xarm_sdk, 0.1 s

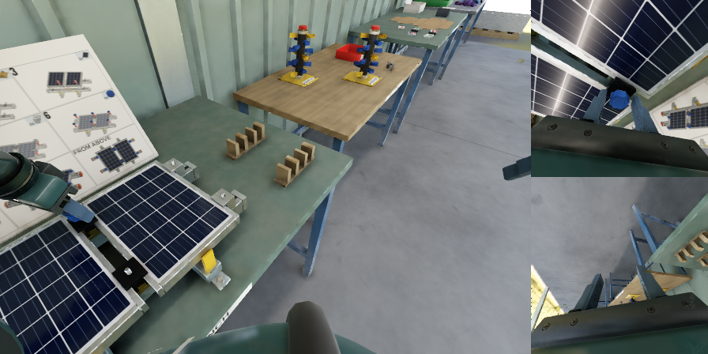R 439 -351 262, 51 0 -86, -2 100 -1, 60. L 358 427 126, 28 -3 -96, 13 99 0, 44. Base. Head 8 43. Camera 111 12 506, 72 11 -68, 15 -99 0
right.set_servo_cartesian([438.6, -351.0, 261.5, -179.1, 30.7, -178.5])
right.set_gripper_position(462)
left.set_servo_cartesian([358.4, 427.4, 126.3, 179.8, 16.3, 172.7])
left.set_gripper_position(337)
base.move(0.0, 0.0, 0.0)
head.move(8.5, 42.9)

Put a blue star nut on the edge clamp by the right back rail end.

left.set_servo_cartesian([353.0, 432.7, 144.3, 180.0, 16.6, 172.7])
base.move(-0.2, 0.1, 0.0)
